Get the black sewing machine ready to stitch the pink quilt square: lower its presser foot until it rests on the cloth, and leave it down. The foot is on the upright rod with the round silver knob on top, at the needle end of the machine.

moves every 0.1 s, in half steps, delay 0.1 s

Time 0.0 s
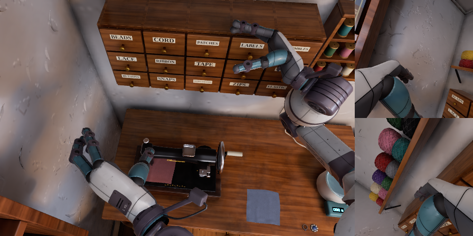C559 R539622377400499508509492599119t521486652i530630654m506630655e622729382 L467628309485547587590543492119t521513652i530370654m506370654e462628151

hold
Rt509505502i500504498m500501500
Rt546532501i502518492m500511498
Rt571569484i504529484m500528494
Rt560598459i506534476m500542485
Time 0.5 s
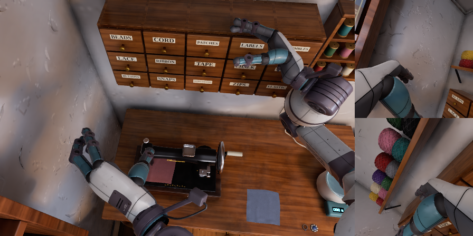C559 R539622377400499508509492599115t554505655i531642648m506638654e622729382 L467628309485547587590543492119t521513652i530370654m506370654e462628151

Rt511604443i506530473m501543476
Rt478574456i504520481m501523484
Rt477534481i501507493m500512489
Rt489508497i499499501m500502498
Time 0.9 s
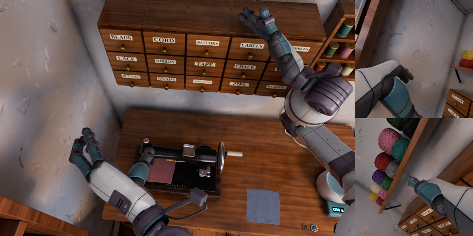C559 R539622377400499508509492599037t584621595i537673625m506684632e622729382 L467628309485547587590543492119t521513652i530370654m506370654e462628151

Rt496490509i491470522m499475516
Rt489473515i489429532m499410521
Rt477457512i492406521m501379479
Rt463448498i497431504m503408444
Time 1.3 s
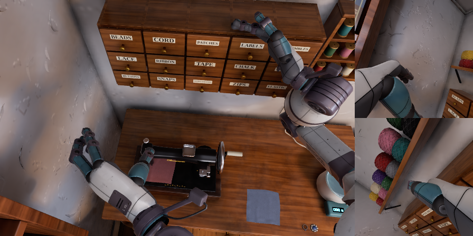C559 R539622377400499508508492599000t569606608i526616657m505619654e622729382 L467628309485547587590543492119t521513652i530370654m506370654e462628151

Rt468459491m502463447
Rt478474492i500491498
Rt487488495i500499499m501499493
Rt490493496
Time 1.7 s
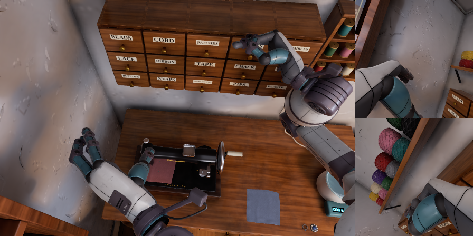C559 R539622377400499508509492599000t541559607i525562654m508555594e622729382 L467628309485547587590543492119t521513652i530370654m506370654e462628151

R497504499502498499500t497498498i500499499
R491512495503498497500t498499498i500499500
R484526492507494495500t497500497i500500501
R474540485510492492500i500498500
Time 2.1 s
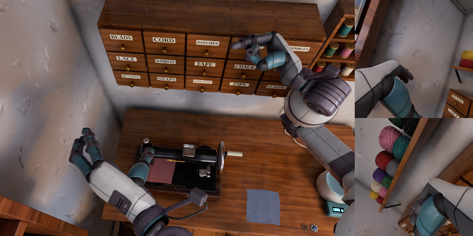C559 R537623376400500507507490599000t531555601i526561654m509554593e623730382 L467628309485547587590543491119t521513652i530370654m506370654e462628151

R464556480512488488500
R455566475515484485500e539538479
R447578472518482482500e547538478
R444582469520482481500e546534481
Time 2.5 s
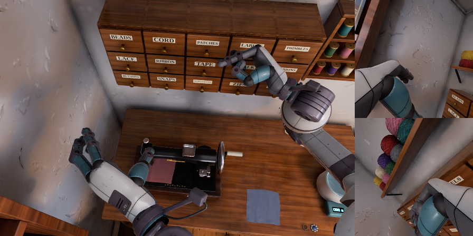C559 R529636372400510498496480598000t530555600i526561654m509554593e628738378 L467628309485547587590543491119t521513652i530370654m506370654e462628151

R441588468521482478500e541528485
R441592468523482477500e538520488
R439590469525482477500e531512491
R438590470524484475500e523504497
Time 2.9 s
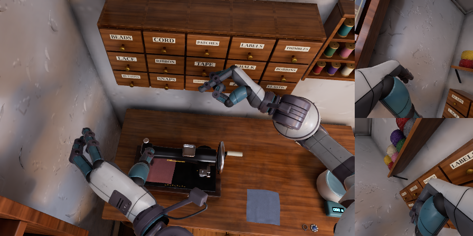C559 R517656365404526489480466592000t530555600i526561654m509554593e637743375 L467628309485547587590543491119t521513652i530370654m506370654e462628151

R438590472526486474500e513498501
R436592472529486475500e508496503
R435592475530488474500e498494505
R435592479532488474500e490490506
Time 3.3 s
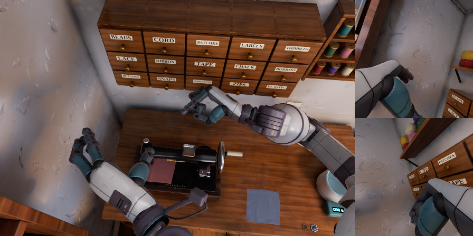C559 R504676358412546487464454581000t530555600i526561654m509554593e640744374 L467628309485547587590544492119t521513652i530370654m506370654e462628151

R433592485534490473500e484488509
R433590489535490475500e478486509
R433584495536490476500e474486511
R434580504535490479500e470484510
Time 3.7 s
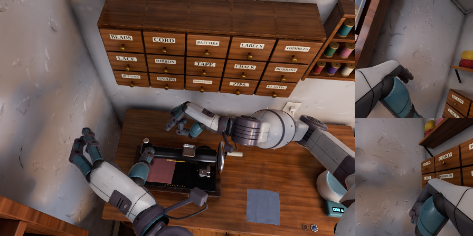C559 R490696356423564494449444565000t530555600i526561654m509554593e636742376 L467628309485547587590544492119t521513652i530370654m506370654e462628151

R437572511533492480500e470482510
R440560518532492482500e470478512
R448548522526494485500e475478513
R460538523521494489500
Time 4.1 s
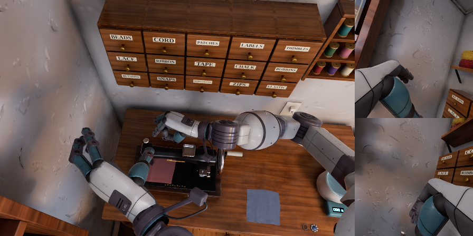C559 R478711359433574506437439548000t530555600i526561654m509554593e630738378 L467628309485547587590544492119t521513652i530370654m506370654e462628151

R470524521516496491500
R480514515511498495500
R490506506506498498500
hold
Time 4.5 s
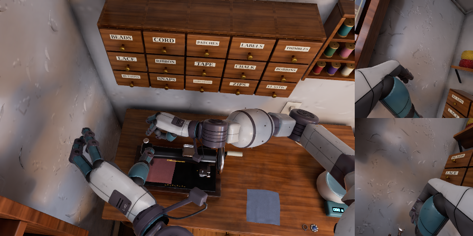C559 R472716363437577513432438540000t530555600i526561654m509554593e626735379 L467628309485547587590543492119t521513652i530370654m506370654e462628151

hold
R500500500
hold
R496506500499500498500
R490512498500498496500
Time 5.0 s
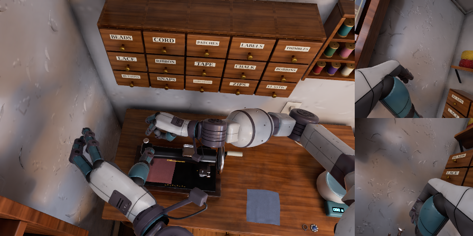C559 R472716363437577512432438539000t530555600i526561654m509554593e626735379 L467628309485547587590543492119t521513652i530370654m506370654e462628151

R487522495500498494500
R484532494500498489500
R487536495499498487500
R490530498500496489500
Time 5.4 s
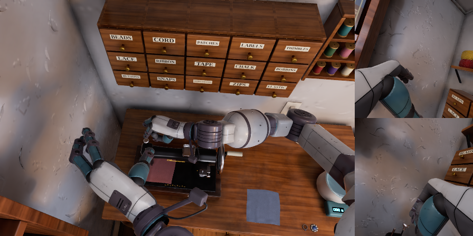C559 R469722362442581511428443538000t530555600i526561654m509554593e624735379 L467628309485547587590544492119t521513652i530370654m506370654e462628151

R496528500499496492500
R498524501500498494500e500492504
R500520500500498494500
R498518501500498494500
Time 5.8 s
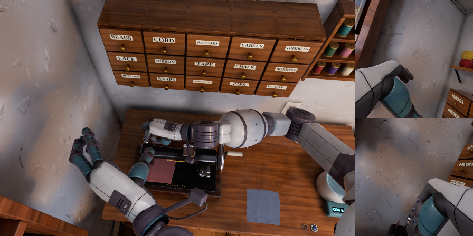C559 R468727362446584510424447537000t530555600i526561654m509554593e622734380 L467628309485547587590544492119t521513652i530370654m506370654e462628151

R498520501500498494500
R498518501498500494500i500498499
R500514500498500496500
R500512500500498496500i500498499
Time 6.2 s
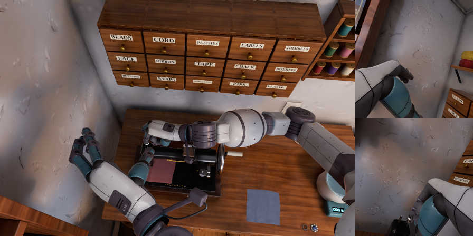C559 R468731362450586509421450537000t530555600i526560654m509554593e622733380 L467628309485547587590543492119t521513652i530370654m506370654e462628151

R500508500i501497499
R500508500499500498500i501495499
hold
Ri500496499
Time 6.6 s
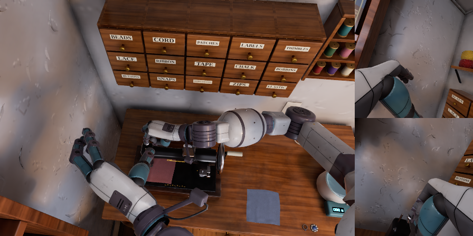C559 R469731362451587508421451536000t530555600i526561654m509554593e622732380 L467628309485547587590544492119t521513652i530370654m506370654e462628151

R498508501
R500498500501502502500
R502484499500504506500
R509462496502506510500
R518436490502508516500e506504500
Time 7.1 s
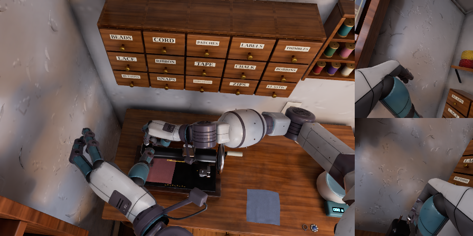C559 R469730362449586509422450537000t529555600i526559653m509554593e622733380 L467628309485547587590543491119t521513652i530370654m506370654e462628151

R532426482504510520500i500501500e512508497
R543430478502512521500e518516492
R550438475502512521500
R554450473503510518500
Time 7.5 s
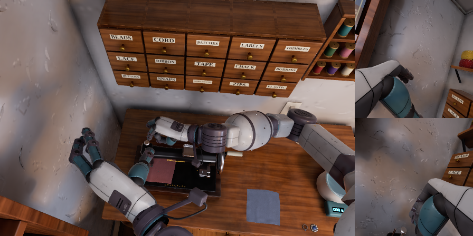C559 R474716359439578515432440542000t530555600i526559653m509554593e625735379 L467628309485547587590544491119t521513652i530370654m506370654e462628151

R547466478502508514500
R534476482502506510500
R520488490500504506500
hold
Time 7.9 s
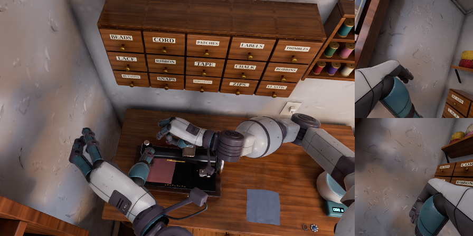C559 R484707354432571520442432544000t530555600i526559653m509554593e629740376 L467628309486547587590543491119t521513652i530370654m506370654e462628151

R500502500
hold
hold
hold
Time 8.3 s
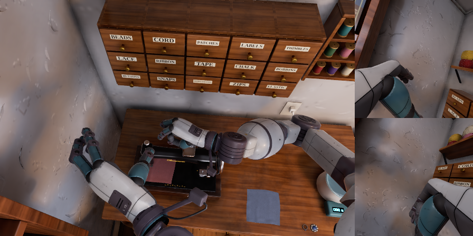C559 R484706354431570520443431545000t530555600i526559653m509554593e630741376 L467628309485547587590543491119t521513652i530370654m506370654e462628151

hold
hold
hold
hold
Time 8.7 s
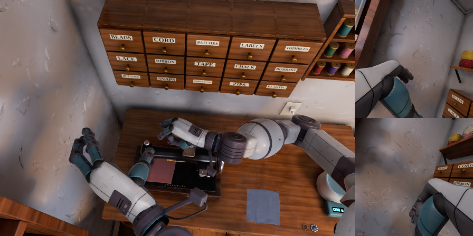C559 R484706354431570520443431545000t530555600i526559653m509554593e630741376 L467628309485547587590544492119t521513652i530370654m506370654e462628151

hold
hold
hold
hold
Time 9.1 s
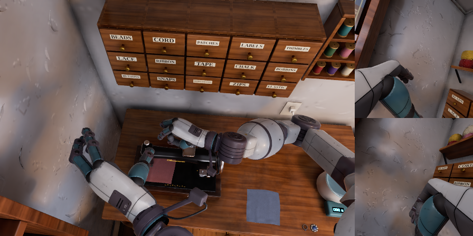C559 R484706354431570520443431545000t530555600i526559653m509554593e630741376 L467628309485547587590543492119t521513652i530370654m506370654e462628151

done
